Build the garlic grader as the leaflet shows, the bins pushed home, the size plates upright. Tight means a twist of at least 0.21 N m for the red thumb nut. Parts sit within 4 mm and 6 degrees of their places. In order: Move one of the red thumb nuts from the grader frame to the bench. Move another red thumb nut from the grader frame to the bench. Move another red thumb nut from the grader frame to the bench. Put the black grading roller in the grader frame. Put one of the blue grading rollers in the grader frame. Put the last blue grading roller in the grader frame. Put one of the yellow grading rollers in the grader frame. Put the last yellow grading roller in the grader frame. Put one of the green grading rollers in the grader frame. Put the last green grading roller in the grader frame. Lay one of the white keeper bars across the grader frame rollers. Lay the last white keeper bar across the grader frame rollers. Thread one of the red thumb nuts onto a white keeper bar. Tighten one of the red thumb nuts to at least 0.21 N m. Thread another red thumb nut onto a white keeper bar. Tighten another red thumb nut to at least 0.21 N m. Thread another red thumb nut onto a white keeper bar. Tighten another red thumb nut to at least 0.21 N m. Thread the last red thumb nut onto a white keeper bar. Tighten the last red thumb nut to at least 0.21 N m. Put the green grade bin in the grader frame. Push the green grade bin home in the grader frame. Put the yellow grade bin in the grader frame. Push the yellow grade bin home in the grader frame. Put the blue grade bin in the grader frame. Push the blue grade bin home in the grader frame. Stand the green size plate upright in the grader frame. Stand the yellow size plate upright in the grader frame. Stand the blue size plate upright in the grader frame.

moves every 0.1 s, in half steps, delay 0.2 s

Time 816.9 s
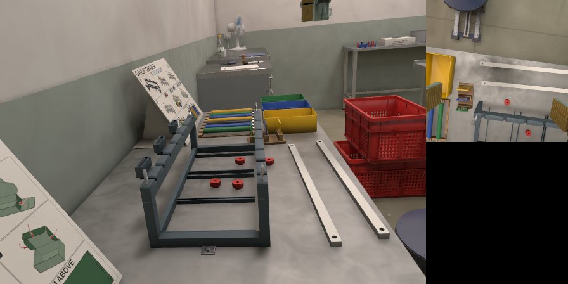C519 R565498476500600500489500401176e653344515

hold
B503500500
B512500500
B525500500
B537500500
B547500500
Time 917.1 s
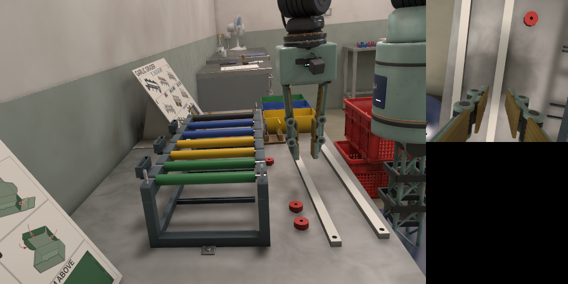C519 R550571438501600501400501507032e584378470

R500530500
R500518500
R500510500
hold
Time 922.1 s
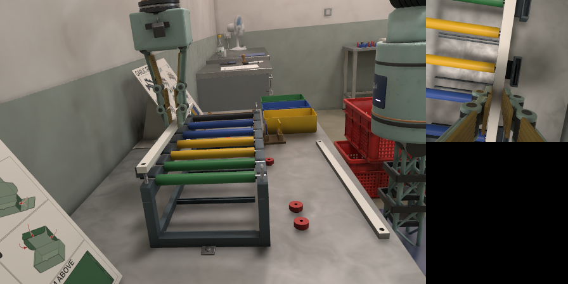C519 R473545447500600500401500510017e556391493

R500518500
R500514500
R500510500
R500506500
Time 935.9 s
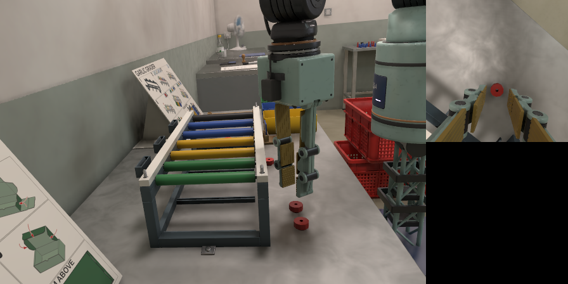C519 R535570401501600500544500410040e584393455

R500538500
R501532502
R500526500
R500516500
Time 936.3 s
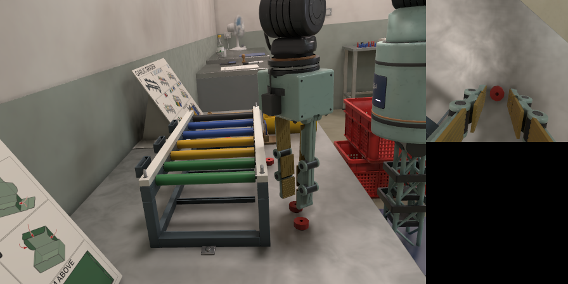C519 R535578401501600500544500410040e582398453

R500508500
hold
hold
hold
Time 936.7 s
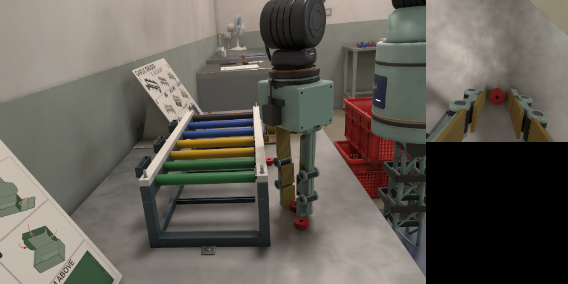C519 R535582401501600500544500410040e581401452

R500500500500500500460
hold
hold
hold
hold
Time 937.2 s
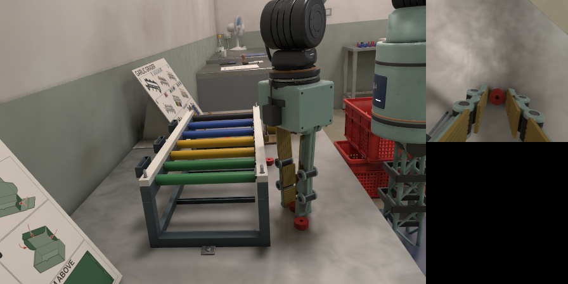C519 R536582401501600500544500410026e581401452

hold
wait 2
R500478500
R500452500
R500420500
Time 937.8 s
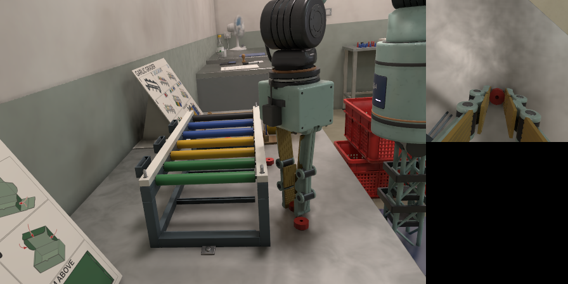C519 R536582401501600500544500410025e581401452

R500406500
R499394498502494499500
R497394495502486499500
R493408490502466499500
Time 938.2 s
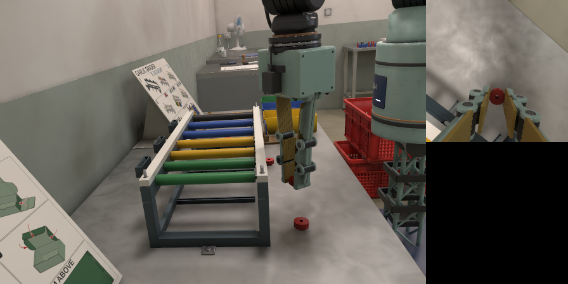C519 R536564401500600499544500410025e585390457

R490424485502446499500
R489446484502436499500
R487462485502432499500
R486474483500432500500
